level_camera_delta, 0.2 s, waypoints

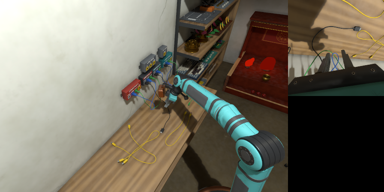R 108 875 849, -39 92 8, -18 1 -98, 35. Camera 1037, -4 68 73, 100 6 0

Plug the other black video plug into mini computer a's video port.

R495511482495475501500
